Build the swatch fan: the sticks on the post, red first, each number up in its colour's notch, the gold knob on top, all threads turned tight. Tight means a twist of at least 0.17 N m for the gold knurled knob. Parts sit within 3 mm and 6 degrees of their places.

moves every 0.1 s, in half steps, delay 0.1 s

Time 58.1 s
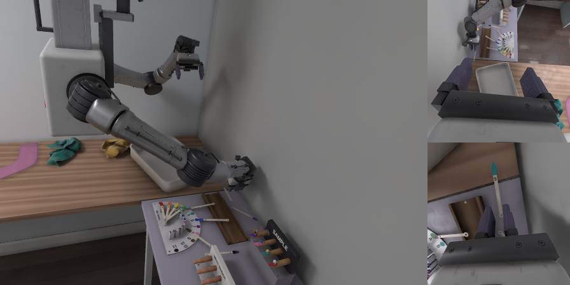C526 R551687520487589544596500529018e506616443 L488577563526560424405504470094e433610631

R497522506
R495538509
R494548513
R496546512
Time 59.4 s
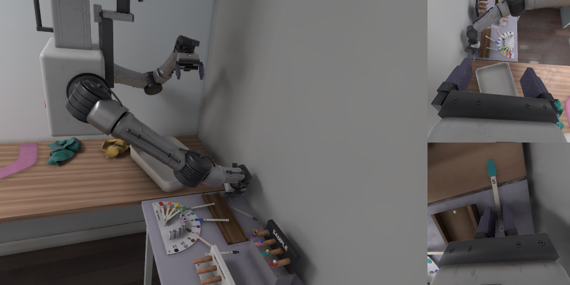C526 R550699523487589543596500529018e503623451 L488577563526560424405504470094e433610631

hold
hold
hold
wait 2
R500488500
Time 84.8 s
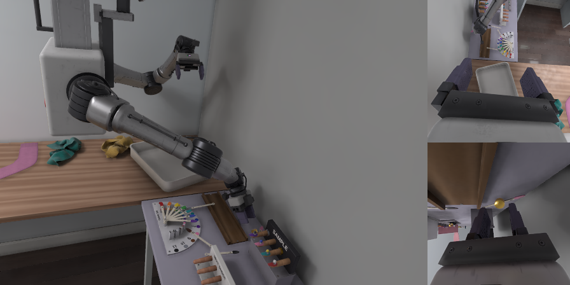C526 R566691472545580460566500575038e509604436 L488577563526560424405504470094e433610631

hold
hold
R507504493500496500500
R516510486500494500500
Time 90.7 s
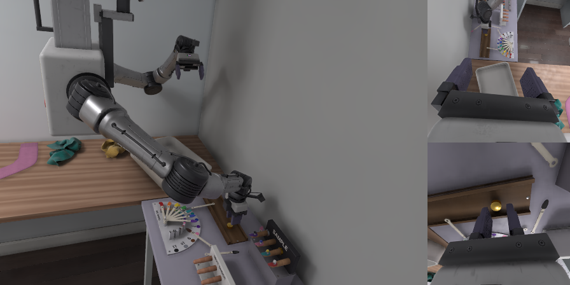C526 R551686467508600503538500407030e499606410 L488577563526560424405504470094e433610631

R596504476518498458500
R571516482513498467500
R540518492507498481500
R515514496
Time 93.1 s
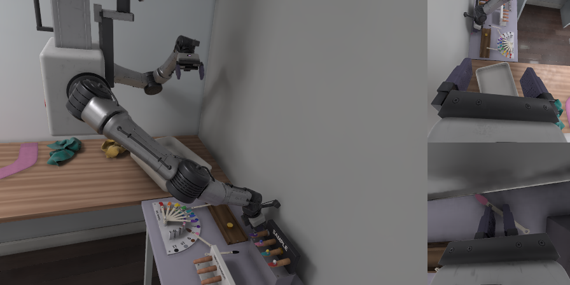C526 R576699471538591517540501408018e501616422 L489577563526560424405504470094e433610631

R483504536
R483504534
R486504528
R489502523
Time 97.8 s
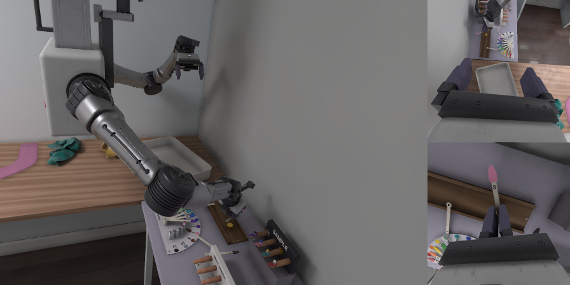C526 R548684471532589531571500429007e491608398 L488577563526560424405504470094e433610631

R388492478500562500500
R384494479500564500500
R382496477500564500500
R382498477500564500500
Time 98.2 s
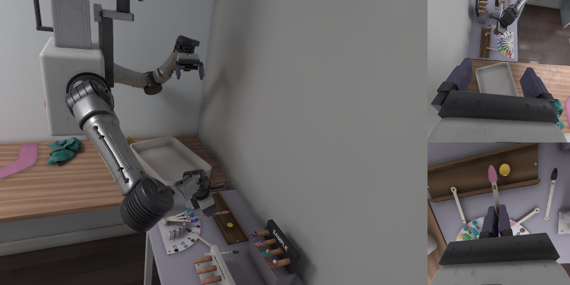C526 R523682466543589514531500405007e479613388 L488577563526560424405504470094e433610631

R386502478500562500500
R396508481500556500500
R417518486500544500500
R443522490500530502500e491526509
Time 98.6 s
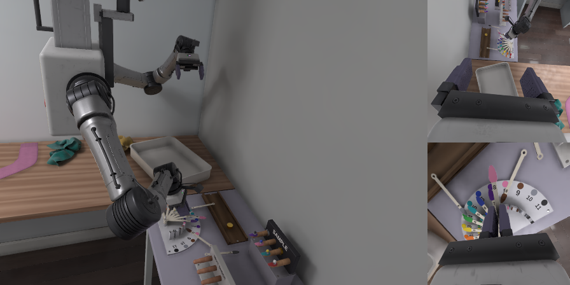C526 R500682462546589495489501401007e472618385 L488577563526560424405504470094e433610631

R473520494500516502500
R492512497
R498506500
hold
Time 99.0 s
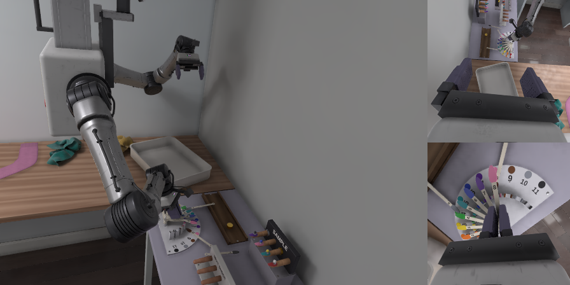C526 R494685460544589491478500402007e470622386 L489577563526560424405504470094e433610631

hold
hold
R500502500
R500506500
R500510500
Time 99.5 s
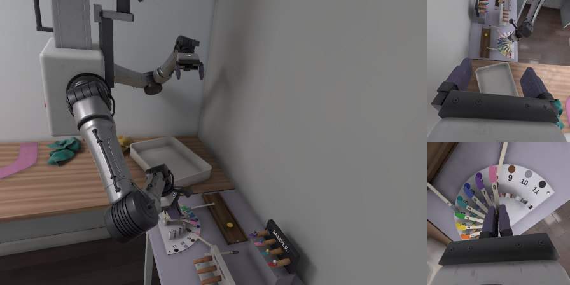C526 R494686461544589491479500402007e470622386 L488577563526560424405504470094e433610631

R500512500
R500512500
R500512500
R500512500
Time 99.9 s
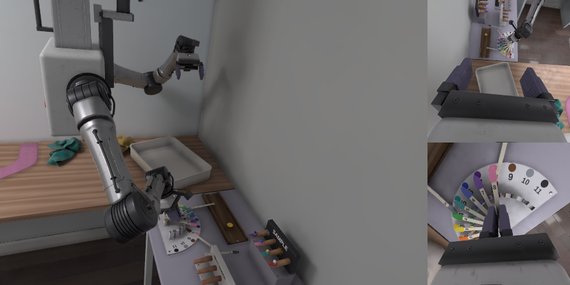C526 R494688461544589491479500402007e470623387 L488577563526560424405504470094e433610631

R500512500
R500510500
hold
hold
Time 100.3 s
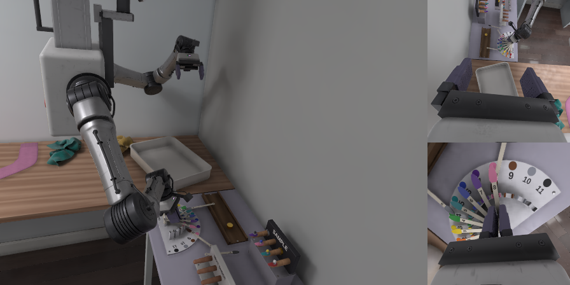C526 R494691461544589491479500402007e469625387 L488577563526560424405504470094e433610631

R500500500500500500510
R500500500500500500507
hold
hold
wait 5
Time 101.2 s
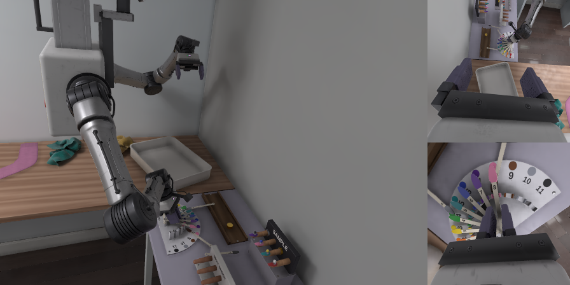C526 R494691461544589491479500402014e469625387 L488577563526560424405504470094e433610631

hold
R500488500
R502474498496494501500
R513458494486468510500
R524454489475442517504
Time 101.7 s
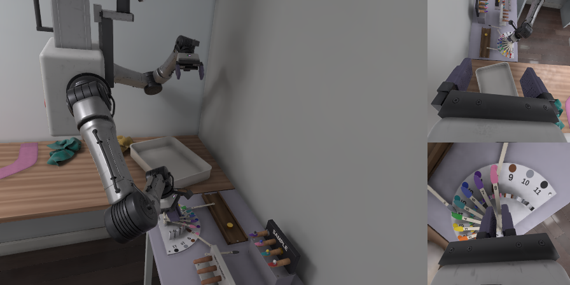C526 R494687460544589490483497401014e470623387 L488577563526560424405504470094e433610631

R532466486471424520500
R535486485468412524500
R535498485468408524500
R535504483473406522500
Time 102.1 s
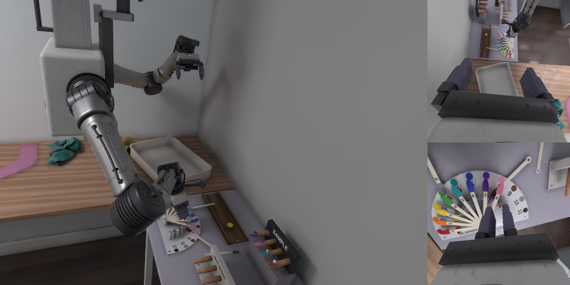C526 R501681457534594493542478412018e474613384 L488577563526560424405504470094e433610631

R535506485476404523500e516466498
R535504483479404521500
R535504485481404521500
R533506484483402520500
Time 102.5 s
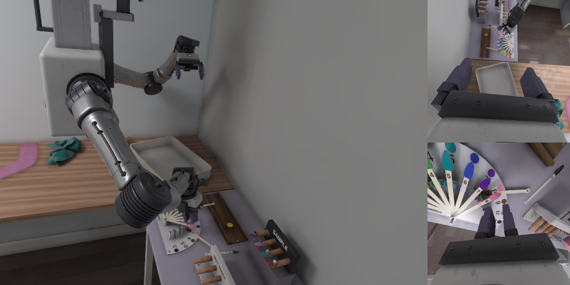C526 R509682454522598496592478466018e477606383 L489577563526560424405504470094e433610631

R535506485487402518500
R535506485491402519500
R533508484493404517500
R530510486498410516500
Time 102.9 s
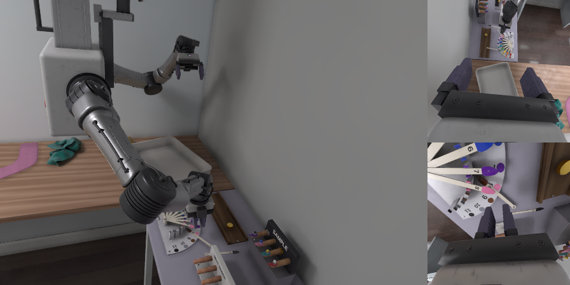C526 R516684450509600498592492538018e480603384 L488577563526560424405504470094e433610631

R526514490498426512500
R519516493501446508500
R511514495501468506500
R505510497500486502500
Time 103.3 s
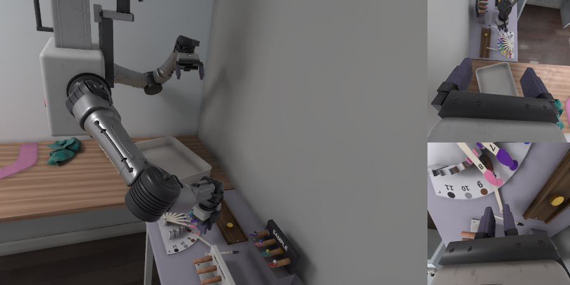C526 R521687448501600501564499577018e482603386 L489577563526560424405504470094e433610631

R500506498
hold
hold
hold
R498510502
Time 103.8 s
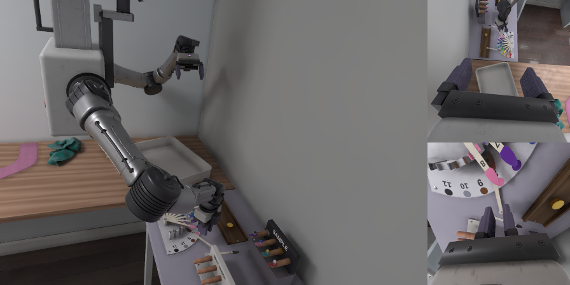C526 R521688448500600500561500579018e482604387 L488577563526560424405504470094e433610631

R498522502
R495538503500498500500e508512513
R493546505
R495542505
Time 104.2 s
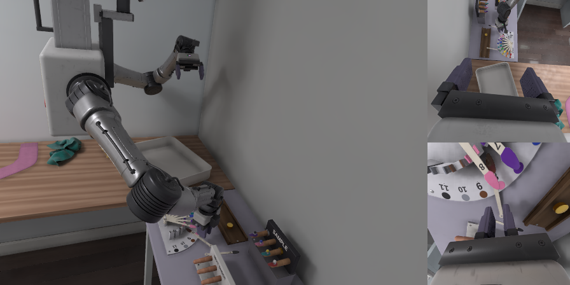C526 R521692448500600500561500579018e483606388 L488577563526560424405504470094e433610631

R495534503
R498520502
R498510502
R500504500
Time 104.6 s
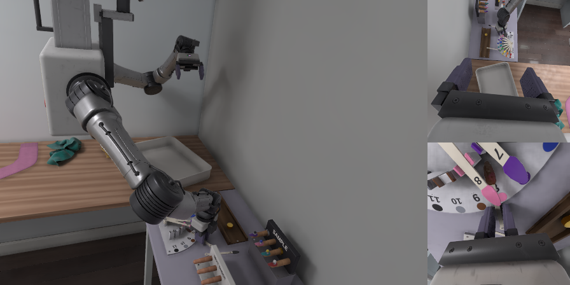C526 R520700449500600500561500579018e484609391 L488577563526560424405504470094e433610631

hold
R500502500500500500482
hold
hold
hold
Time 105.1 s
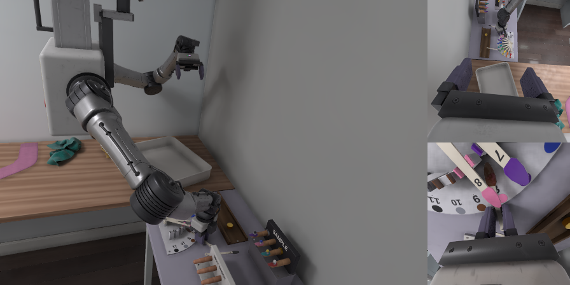C526 R520700449500600500561500579012e484609391 L488577563526560424405504470094e433610631

hold
hold
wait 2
R503500496
R504500486
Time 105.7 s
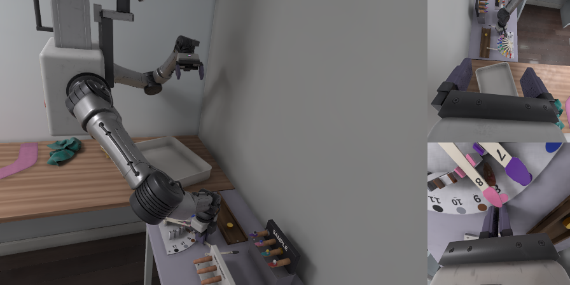C526 R520700449500600500561500579007e484609391 L488577563526560424405504470094e433610631

R506500473
R506498460
R505498462
R503496476
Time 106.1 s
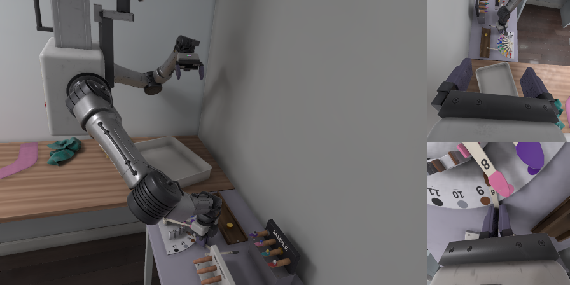C526 R521700444500600500561500579007e482607388 L488577563526560424405504470094e433610631

R501486490
R498470498500504500500
R493444503500520500500
R487424506500540500500
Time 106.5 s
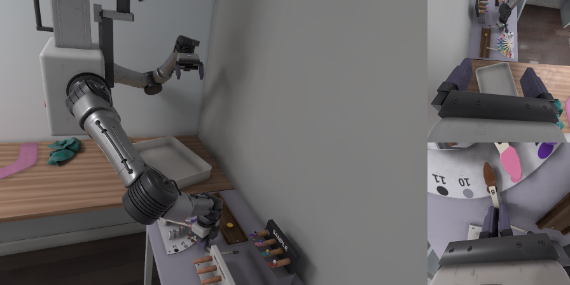C526 R521697441500600500562499579007e481605386 L488577563526560424405504470094e433610631

R478442513500568502500
R471472518500592502500
R467490521500602502500
R467496519500602500500
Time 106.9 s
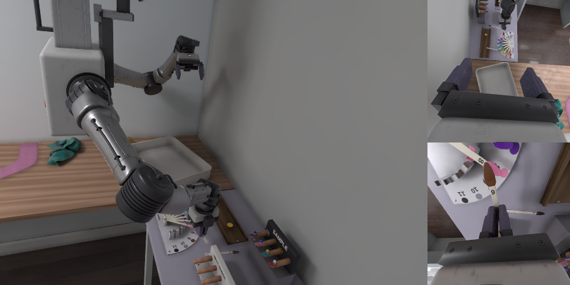C526 R517685443500600500591500541007e478600382 L489577563526560424405504470094e433610631

R467498519500602500500e498504500
R467498519500604500500e500502500
R469496520500604500500
R467496519500602502500
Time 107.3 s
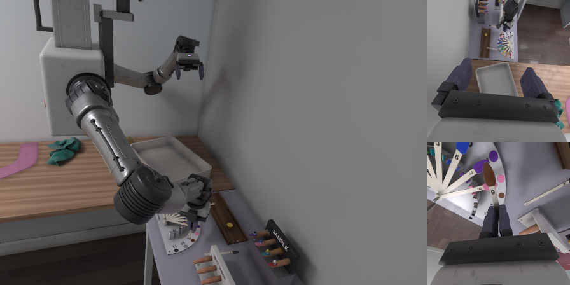C526 R509684448501600500594499467007e477601382 L488577563526560424405504470094e433610631

R467498519500602502500
R467498519500604500500
R467498519500602500500
R469496520500602500500
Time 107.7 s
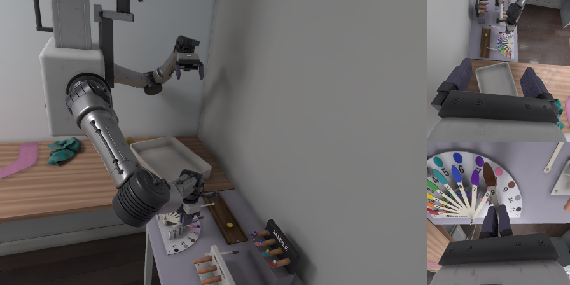C526 R502683452500600500544500410007e476604382 L488577563526560424405504470094e433610631

R471498520500600500500
R471504518500592500500
R476516513500572500500
R484524510500550500500e501516508
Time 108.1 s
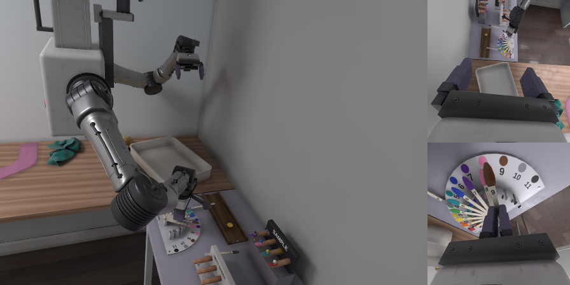C526 R496683456500600500473500404007e475608382 L488577563526560424405504470094e433610631

R493522505500526500500
R498514502
R498508500500502500500
hold
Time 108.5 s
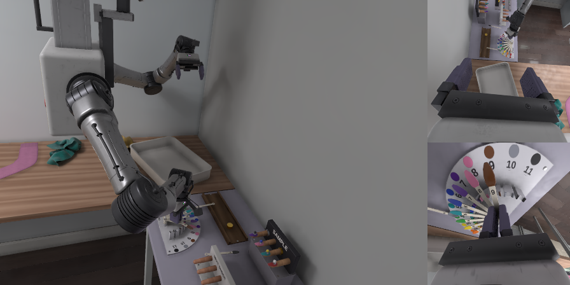C526 R494687457500600500451500413007e475611384 L489577563526560424405504470094e433610631

hold
hold
R500502500
R502506500
R502510500
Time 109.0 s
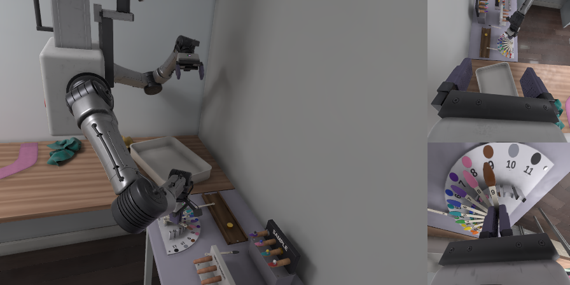C526 R493688457500600500451500413007e475611384 L488577563526560424405504470094e433610631

R500510500
R500510500
R500510500
R500510500
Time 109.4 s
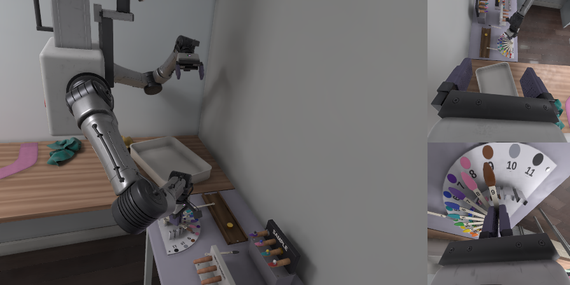C526 R494690457500600500451500413007e475612384 L488577563526560424405504470094e433610631

R500510500
R500508500
hold
hold
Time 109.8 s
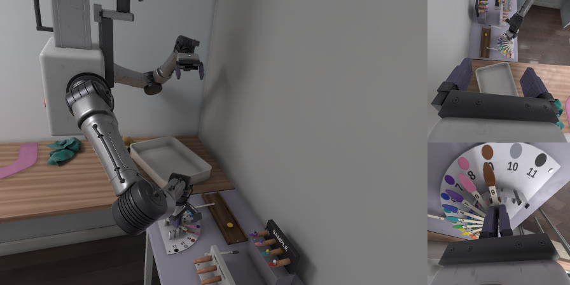C526 R494692457500600500451500413007e475613385 L488577563526560424405504470094e433610631

hold
R500500500500500500510
R500500500500500500507
hold
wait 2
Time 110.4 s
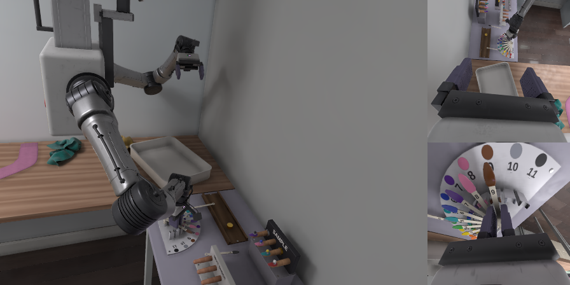C526 R494692457500600500451500413014e475613385 L488577563526560424405504470094e433610631

hold
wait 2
R500486500
R502472502500492498500
R508456511501464494500
